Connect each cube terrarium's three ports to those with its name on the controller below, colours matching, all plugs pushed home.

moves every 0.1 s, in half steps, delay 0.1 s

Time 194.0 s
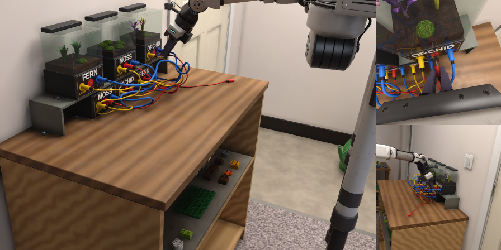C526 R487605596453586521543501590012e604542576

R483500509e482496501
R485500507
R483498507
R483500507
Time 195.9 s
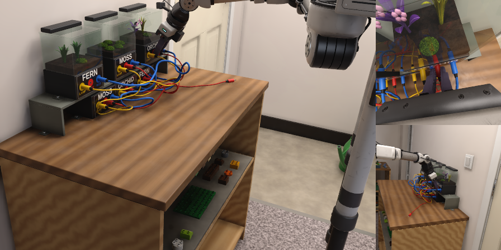C526 R481605599454586522543500590012e597543577

hold
hold
R506494499
R515478495e517484495
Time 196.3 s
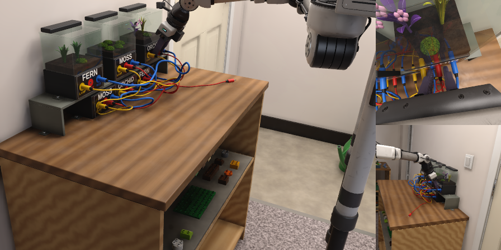C526 R481604599454586522543500590025e597543577

R536466498500506500500e535472490
R565466503500516500500e556464484
R583476512498532500500e564466481
R584488518498550500500e552486487
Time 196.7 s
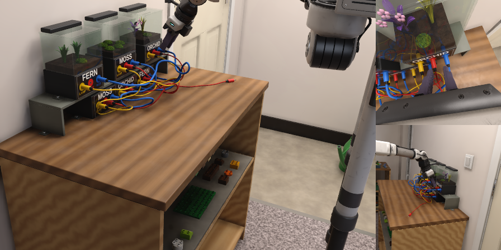C526 R491599599455586525549500587025e604538575

R579496521500564500500e535490490
R573502522500570498500e522502496
R573502522500572498500e512508500
R570506518498572500500e504502499
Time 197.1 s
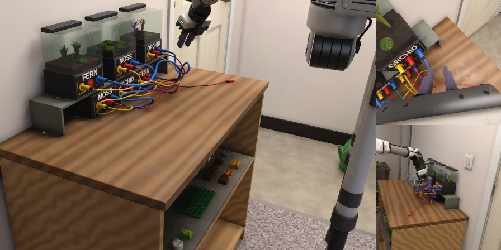C526 R506598604470586541581500558025e612536573

R572508518500572500500
R572512516500570498500
R570518514500572498500
R568524515498572500500e488498502
